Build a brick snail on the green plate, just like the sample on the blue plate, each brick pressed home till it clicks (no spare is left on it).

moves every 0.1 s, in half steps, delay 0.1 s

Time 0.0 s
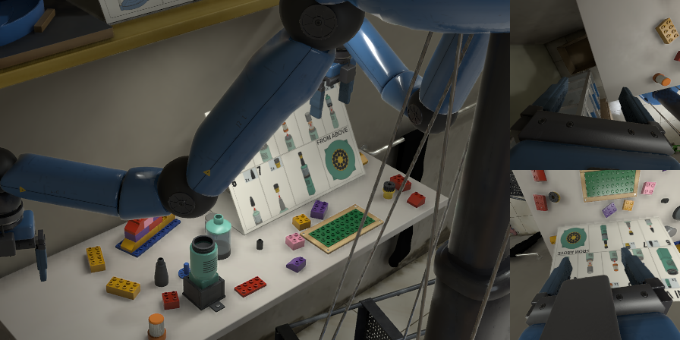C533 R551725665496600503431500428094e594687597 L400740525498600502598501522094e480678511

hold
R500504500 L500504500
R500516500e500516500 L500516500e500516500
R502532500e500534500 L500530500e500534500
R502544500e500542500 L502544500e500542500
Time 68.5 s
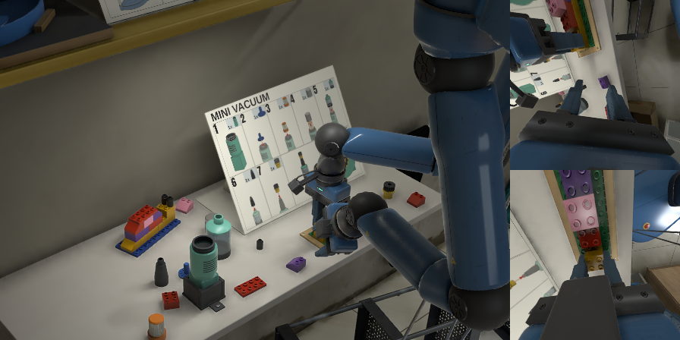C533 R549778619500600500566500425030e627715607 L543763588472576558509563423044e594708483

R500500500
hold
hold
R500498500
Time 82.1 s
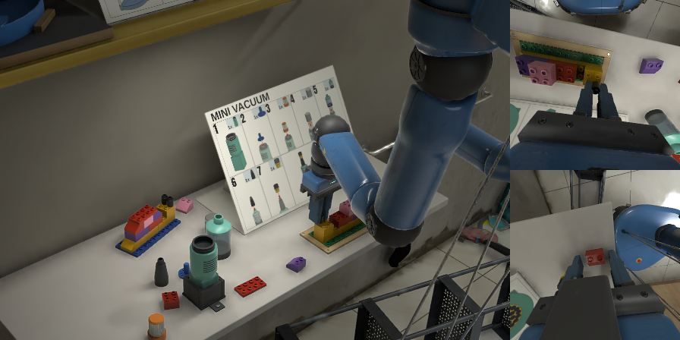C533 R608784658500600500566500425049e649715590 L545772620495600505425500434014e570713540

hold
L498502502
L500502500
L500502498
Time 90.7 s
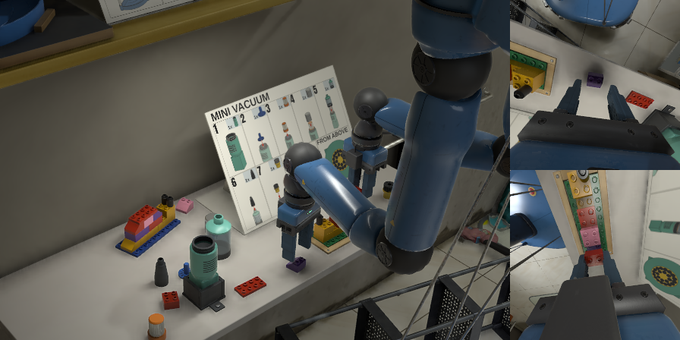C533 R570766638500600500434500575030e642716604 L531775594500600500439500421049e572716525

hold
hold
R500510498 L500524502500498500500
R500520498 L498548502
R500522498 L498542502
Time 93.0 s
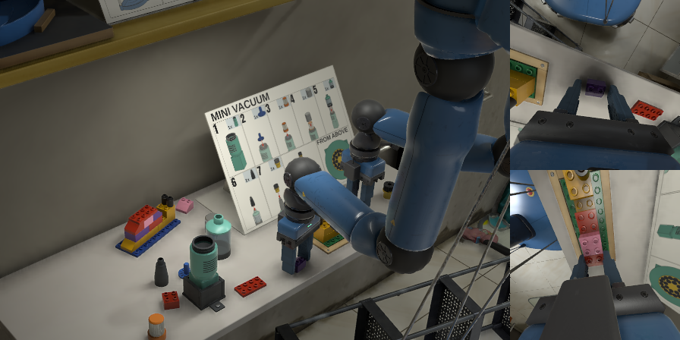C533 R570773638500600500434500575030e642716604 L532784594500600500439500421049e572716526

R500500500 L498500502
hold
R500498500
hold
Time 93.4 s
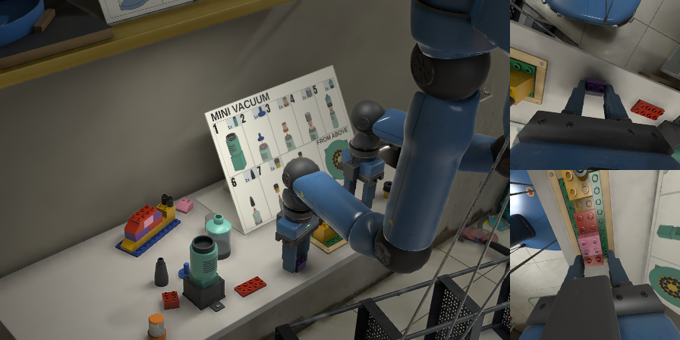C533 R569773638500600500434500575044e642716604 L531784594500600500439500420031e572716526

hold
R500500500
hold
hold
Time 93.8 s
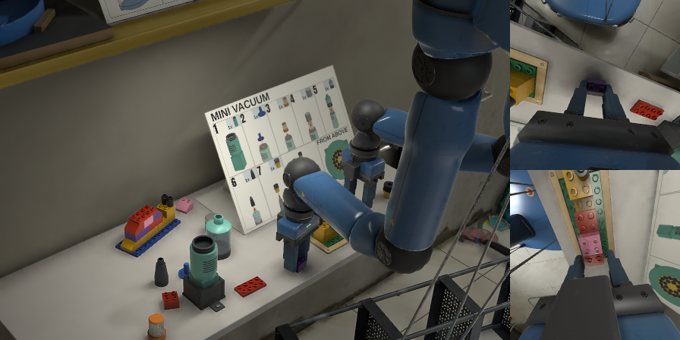C533 R570773638500600500434500575044e642716604 L531784594500600500439500421031e572716526

hold
R502486500500500500489 L500486500
R507474505500502500500 L502474502500496500500
R523472526498512502500 L511466505500484500500
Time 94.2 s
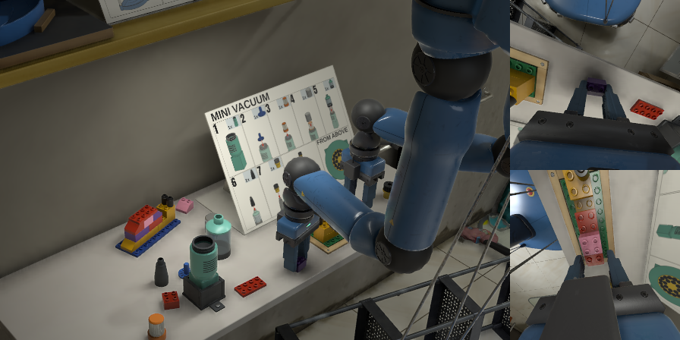C533 R570772638500600500434500575044e642716604 L531783594500600500439500421031e572716526

R546474549498524502500 L521464508500470500500
R562482566498530502500 L531468511500464500500
R568492573498532502500 L538474514500464500500
R569498577498532504500 L538478516500466498500
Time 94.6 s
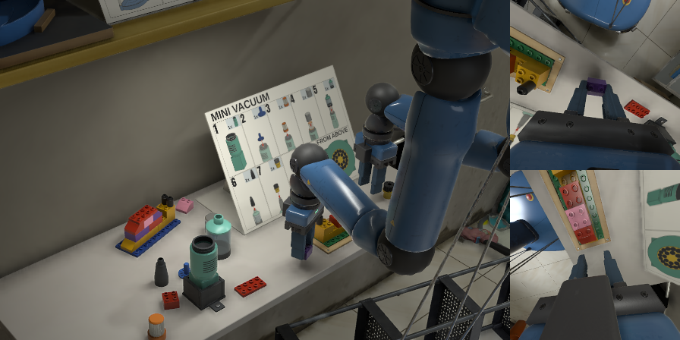C533 R579766647498600499447500585033e645716602 L536776596499600500456500410031e573716525

R569500577498532504500 L538482516500466498500
R567502579500534502500 L538482520500464500500
R560502584500534502500 L539482522500464500500
R548502591500534502500 L537482524500464500500
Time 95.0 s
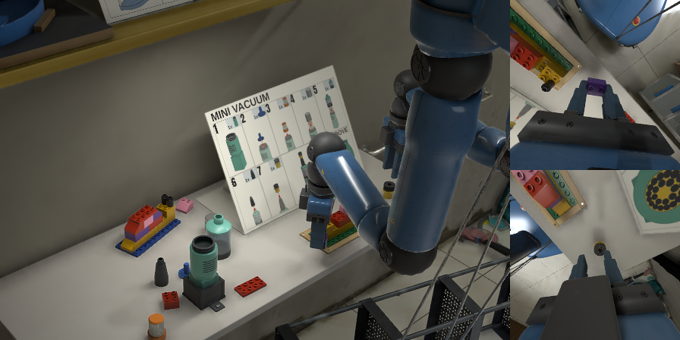C533 R594766664494600498469500595033e644716600 L544771599499600500482500402031e574716525

R535504599500532504500 L533480529500464498500
R511504601500532504500 L526480533502464498500
R487502602500534502500 L522480538500464500500
R462502597500534502500 L517480540500466500500
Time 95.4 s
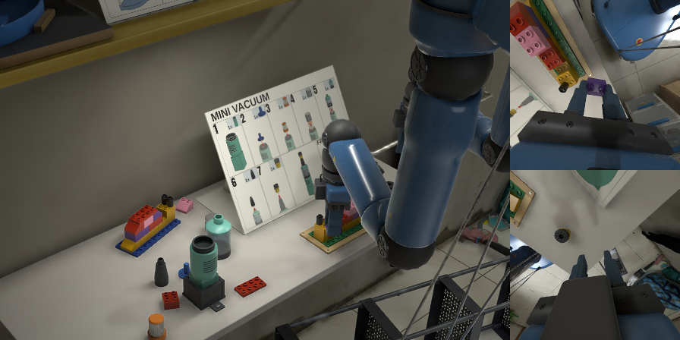C533 R602767684490600499494500600033e638716612 L552767605500600500510500400031e573716529

R445502588502532504500 L513482541500466500500
R432500578502532504500 L509484541500464500500
R423500573502532504500 L505482544502464500500
R419502569503532506500 L503484544502466500500
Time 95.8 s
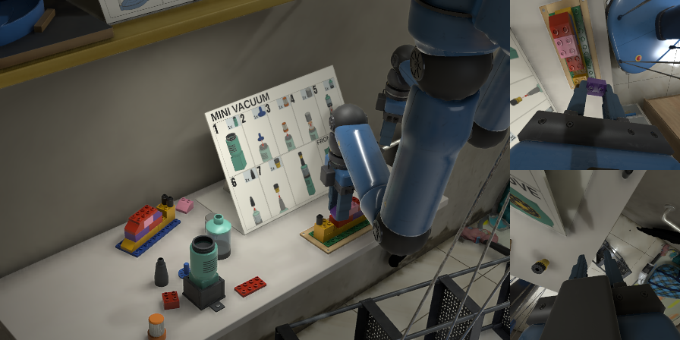C533 R591767705488599502520501598033e630712630 L555763615499600500536500407031e572714537

R419504567503532506500 L503492544500466498500
R423506565502532504500 L504504540500466500500
R426510560502530504500 L503516532502470500500
R441516547502526504500 L502520516502482500500
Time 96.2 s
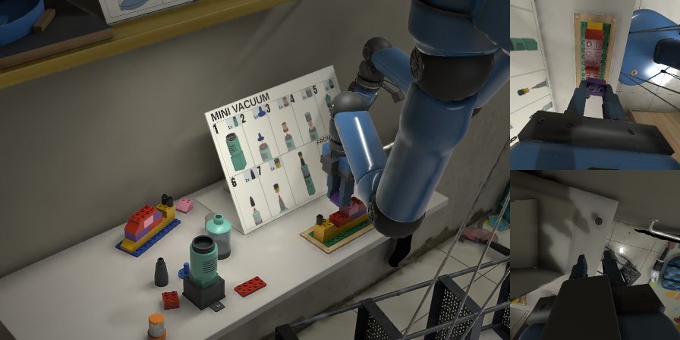C533 R574768720487599506543500590033e619703646 L556761624500600500560500420031e571712546

R457520533502520504500 L500518504
R478520517 L500512500
R492518505 L500506498500500500500
R500514500
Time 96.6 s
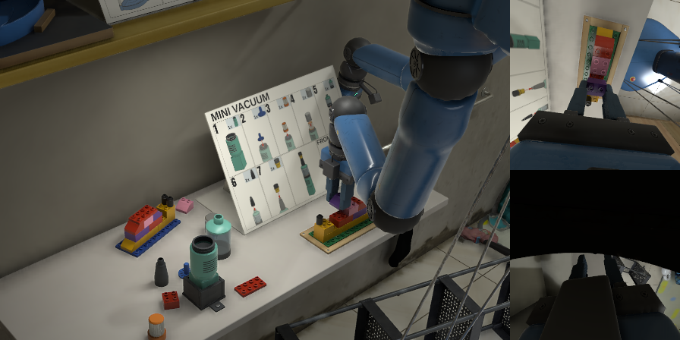C533 R565773728486599509556500583033e612695656 L556765626500600500566500425031e571711548

L502502500
R500502500
L500500500
R500498500500502500500
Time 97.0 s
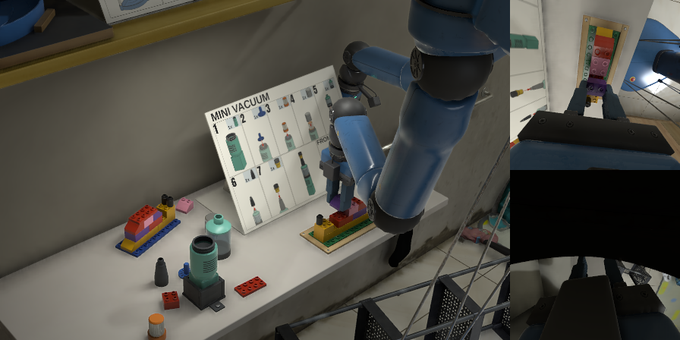C533 R565775728485598509556500583033e611694656 L556766626500600500566500425031e571711548

R500498500
hold
R500504498 L500500500
R500524498 L500512498
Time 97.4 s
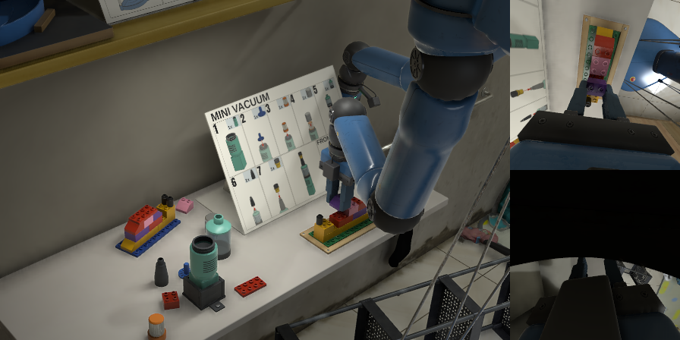C533 R564775728486598509557500582033e611694656 L556766626500600500566500425031e571711548

R500542500 L500524498
R500540500 L502524500
R500524500 L504518502
R500510500 L502512502
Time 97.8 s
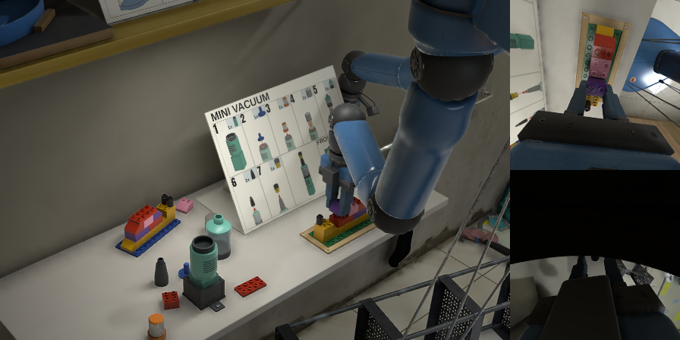C533 R564782728486599509557500583033e609690660 L556770626500600500566500425031e571711547

R500502500 L502508500
L500506500
L500506500
L500504500
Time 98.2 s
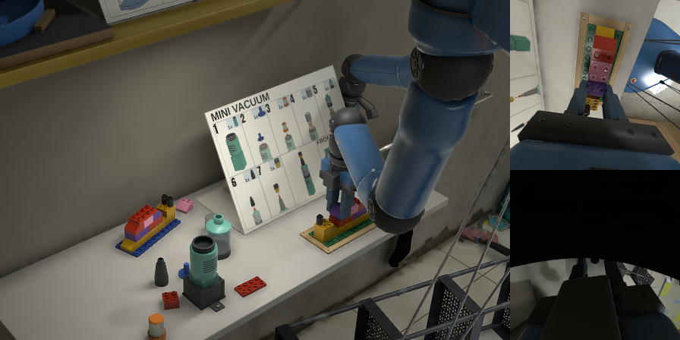C533 R564783728486598510557500582033e608689661 L557772626500600500566500425031e571711548

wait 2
L500510500
L500518500
L500526500
L500528500
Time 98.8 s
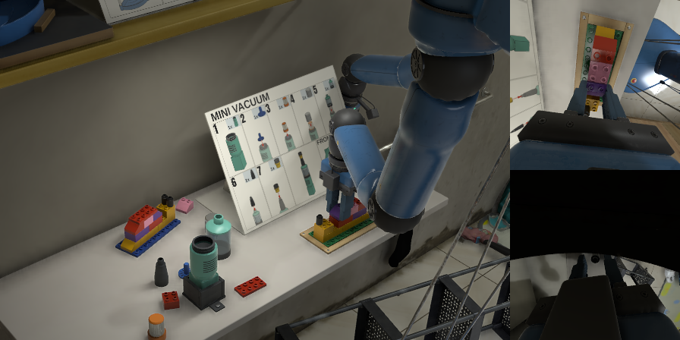C533 R565783728486598510557500582033e608689661 L557773626500600500566500425031e571711548

L500528500
L500530500
hold
hold
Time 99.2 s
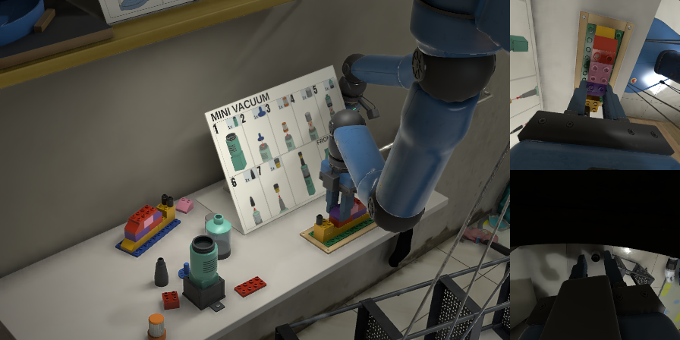C533 R565783728485598510557500582033e608689661 L557773626500600500566500425031e571711549

R498504504500498500473 L500516500500500500513
L500502500
R498502502 L500500500
L500496500
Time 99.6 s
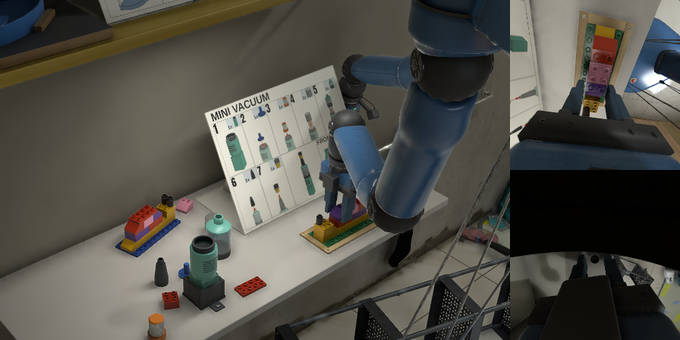C533 R565784729485598510556500583033e609690661 L557773627500600500566500425044e571711548

hold
hold
hold
hold
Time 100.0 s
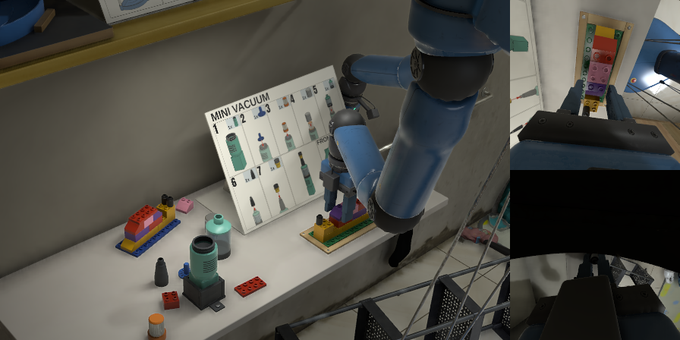C533 R565783728485598510556500583014e609690661 L557773626500600500566500425044e571711548

hold
hold
hold
hold
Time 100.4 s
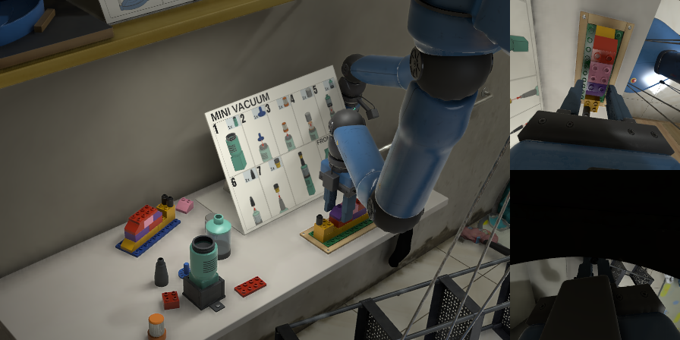C533 R564783728485598510556500583014e609689661 L557773626500600500566500425044e571711548

hold
R504488498 L500486500500500500505
R511476495500502500500 L496472496
R532472484 L484464482
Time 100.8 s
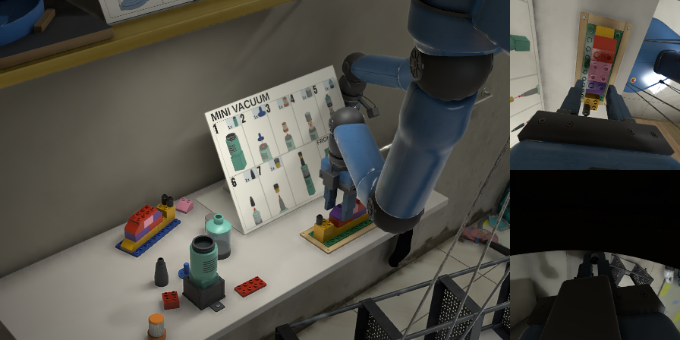C533 R565782728485598510556500583014e609691659 L557771626500600500566500425044e571711548

R551470474500504500500 L470462465500502500500
R564468461500504500500 L456468450
R571462446500506500500 L440482434
R565462429500506500500 L429496423500502500500
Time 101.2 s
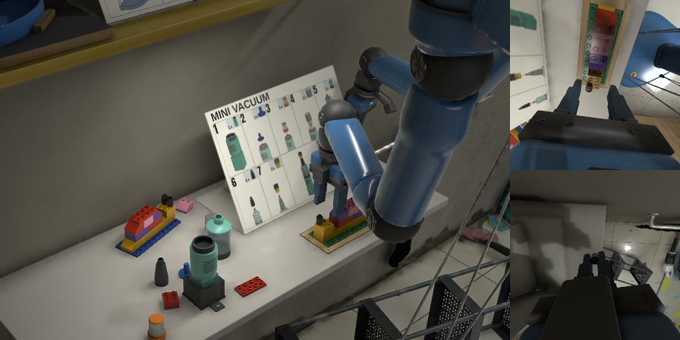C533 R576774721485598510558500581014e619703647 L548764618500600500565500424049e570713543

R551464416500506498500 L427504421
R532470406498506498500 L429508421
R515476400498506500500 L427512421498502502500
R497480398500506500500 L427516423
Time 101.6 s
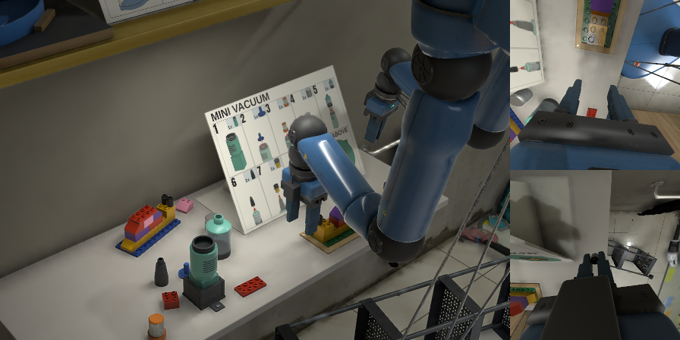C533 R585767702486598511562500578014e629713627 L532764601501600501564500423049e570715532

R481484397 L429518423
R467486401498504500500 L429518425500502500500
R459486404498506500500 L432520427
R452486407498506500500 L441524436498502502500
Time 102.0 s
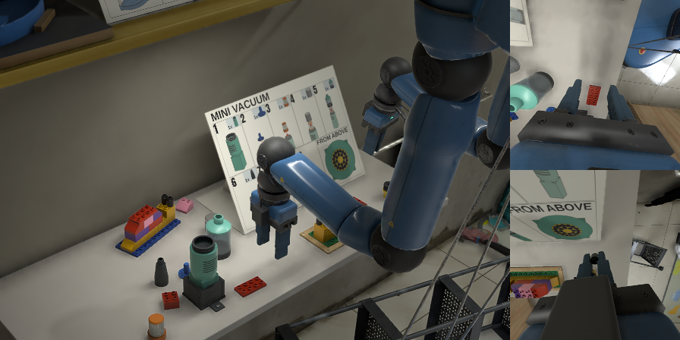C533 R580763680487598512565500576014e636716611 L516768584501600501563500422049e570716526

R448486407498506500500 L452530451
R446486409498506500500 L471528471
R446490409498506500500 L489524487
R446492409498506500500 L498516498
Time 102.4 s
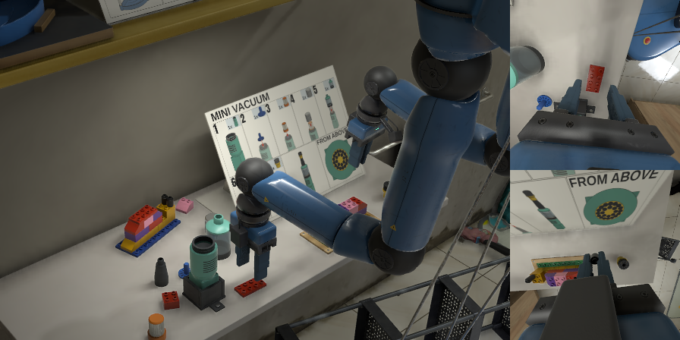C533 R568759660488598512569499573014e639716606 L507774575500600500563500422049e569716524

R446496407500506502500 L500510500
R449500405500506502500 L500504500500500500500
R457502402498504500500
R463506401498504500500
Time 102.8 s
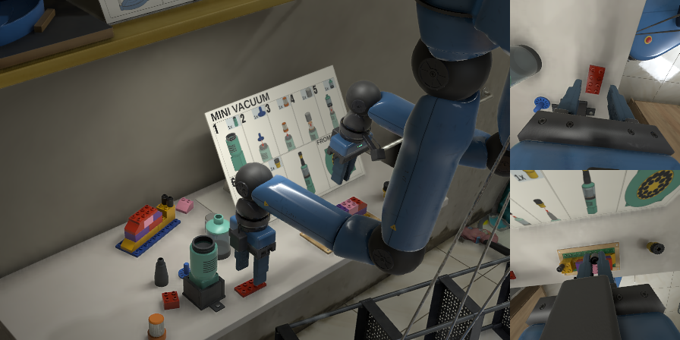C533 R557759639488598513572499569014e638716606 L507776575500600500563500422049e569716524

R469512403498506500500
R476514412
R484516427498504500500
R491518451
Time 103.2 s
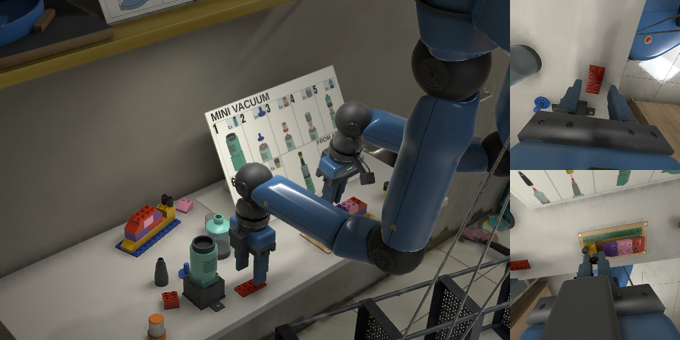C533 R550761619489598514574499567014e636716605 L507776575500600500563500422049e569716524

R495518476
R497514492
R498510500
hold
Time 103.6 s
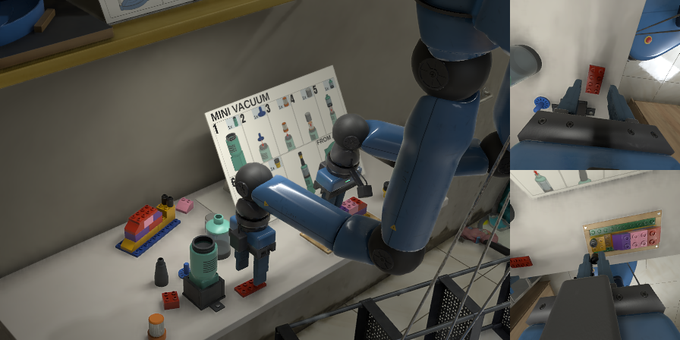C533 R549765615489599513575500566014e635716605 L507776575500600500563500422049e569716524

R500502500
hold
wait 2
R500512502 L500524502
R498524504 L498548502
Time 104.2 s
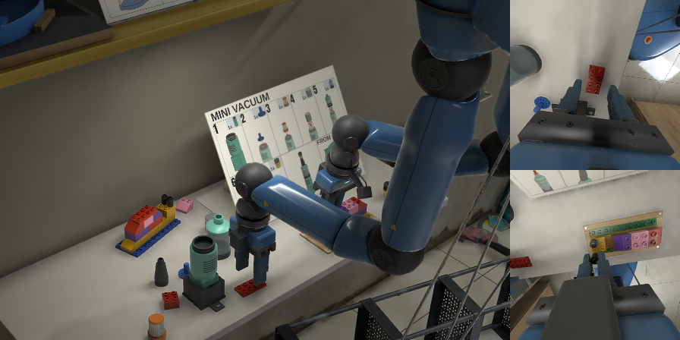C533 R549765615489599513575500566014e635716605 L507776575500600500563500422049e569716524

R496524504 L498542502
R496518504 L498524500
R498510502 L500510500
R500508500
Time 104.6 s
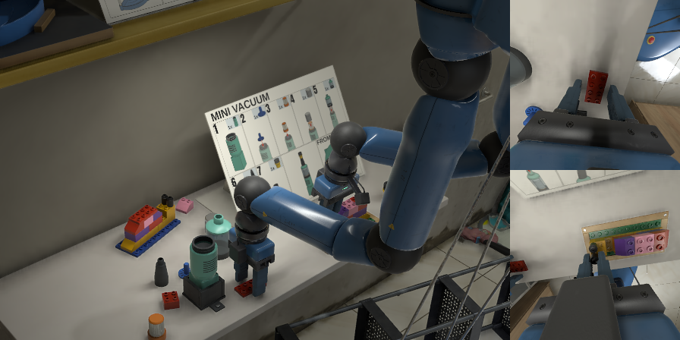C533 R549770616489599513575500566014e635716605 L507785575500600500563500422049e568716525

R500508500 L502500500
R500506500
hold
hold
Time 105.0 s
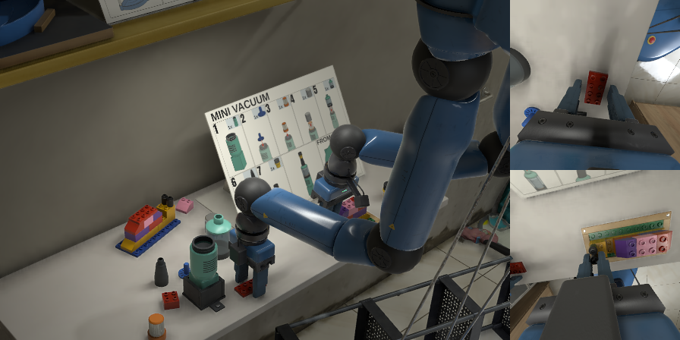C533 R549771616489598513575500566014e635716605 L507785575500600500563500422049e568716525

R500500500
R500498500
hold
hold
R500500500
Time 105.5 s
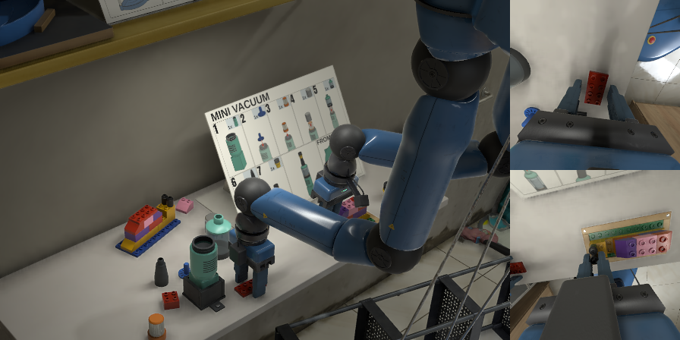C533 R549771616489599513575500566014e635716605 L507785575500600500563500422049e568716525

hold
R500504500
hold
R500502500
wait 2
R500510502
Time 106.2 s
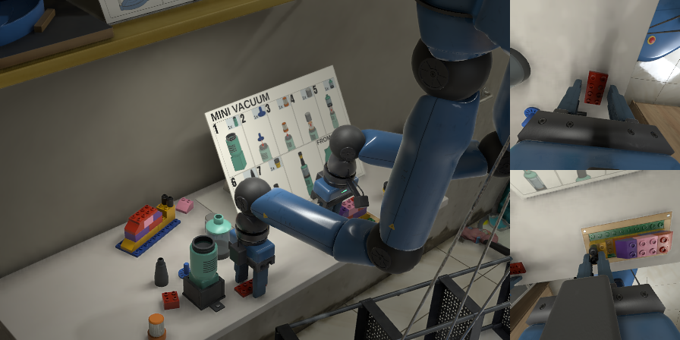C533 R548772616489599513575500566014e635716605 L507785575500600500563500422049e568716525

R500518502
R500520502
R498526502
R498528502500500500500
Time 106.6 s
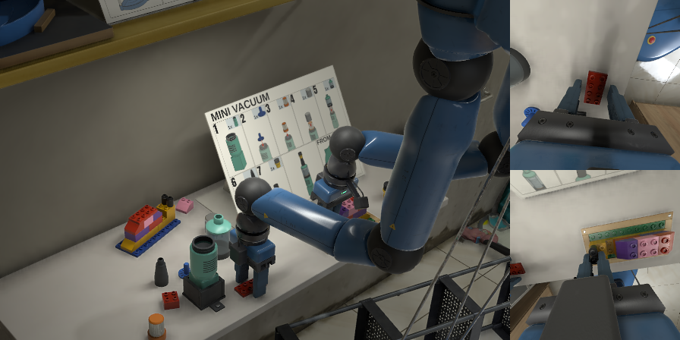C533 R548773616488598513575500566014e635716605 L507785575500600500563500422049e568716525

R500530502
hold
R500530502
hold
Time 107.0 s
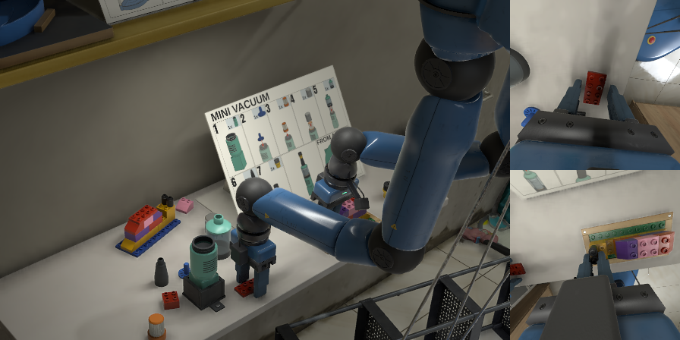C533 R548773616487598514575500566014e635716605 L507785575500600500563500422049e568716525

hold
R500516502498500498514 L496502502500500498469
R500504500
R500500500
hold
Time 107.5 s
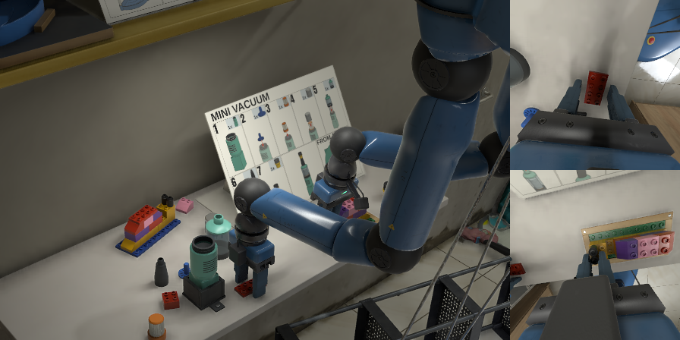C533 R548773616488598513575500566024e635716605 L506785576500600500563500422043e568716525

hold
hold
hold
R500500500
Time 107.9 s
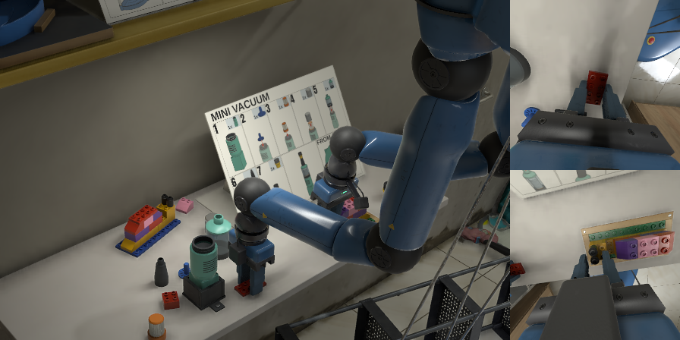C533 R549772616488598513575500566028e635716605 L507785575500600500563500422031e568716525

hold
hold
hold
R502486500 L502486500
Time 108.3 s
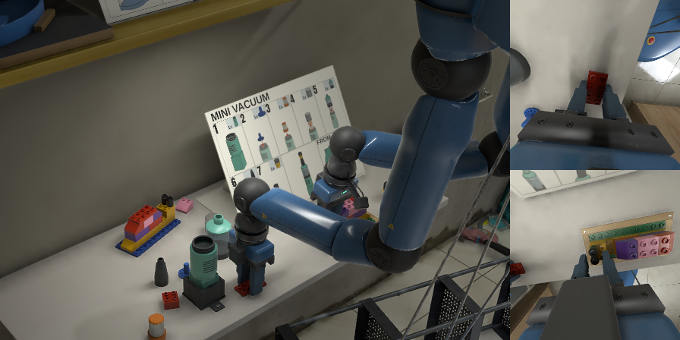C533 R548773616488598513575500566028e635716605 L507785576501600500563500422031e568716525

R502472498498498504500 L504470504
R511468489494498517500 L523460524
R524472481491498527500 L543454548
R534480476490498533500 L559454562500498500500
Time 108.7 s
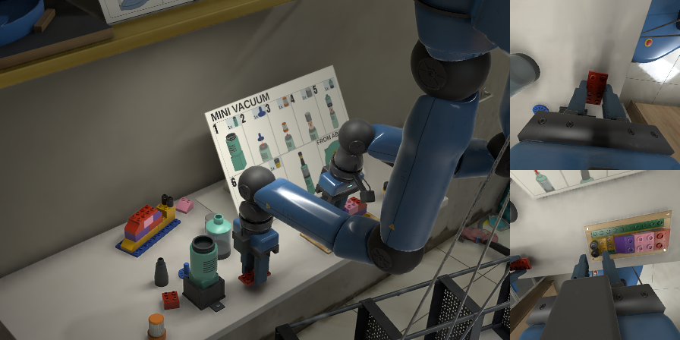C533 R550767614480597510574508566028e639716605 L510778579500600500563500422031e569716525

R537488472490498535500 L568458569
R539492470490498533500 L570462571
R539496472492496533500 L568464573500498500500
R537496472492496533500 L566464573
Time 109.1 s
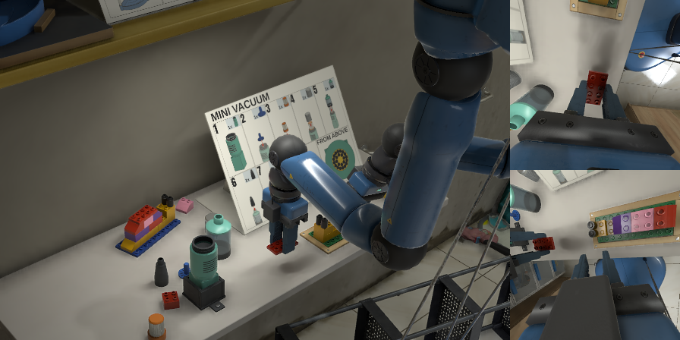C533 R558764608455589503568532566028e661714604 L525769594500600500563500423031e570716527

R535496474492498533500 L568466573
R528496481493498525500 L568468573502498498500
R519496486496498517500 L571470575
R507498493499500508500 L571472575500498498500
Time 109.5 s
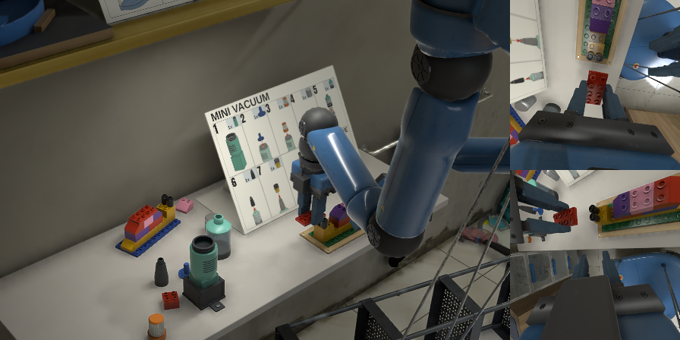C533 R565763603437578498558548566028e680707605 L541762610500600500565500424031e570715535

L571476575
R500502500 L568484573502498500500
L564494569502498500500
L550512553
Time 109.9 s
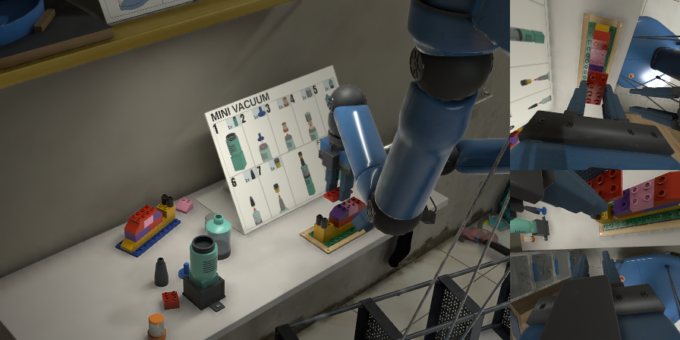C533 R566764602436577498557550565028e682706606 L557757626500600500566500425031e571712547

L532528533
L514530517
L502524504
L500514500
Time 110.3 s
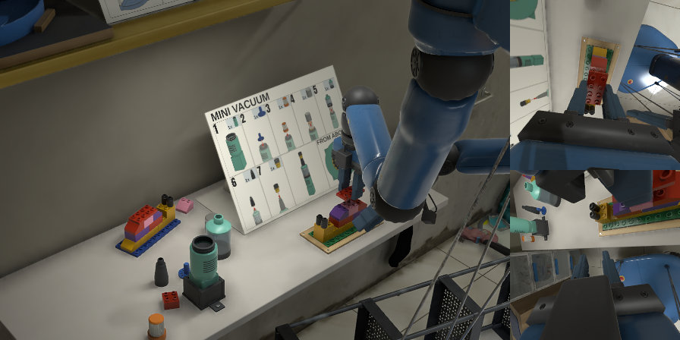C533 R566764602436577498557550565028e682706606 L563763632500600500566500425031e572709553

L500508498
hold
hold
hold
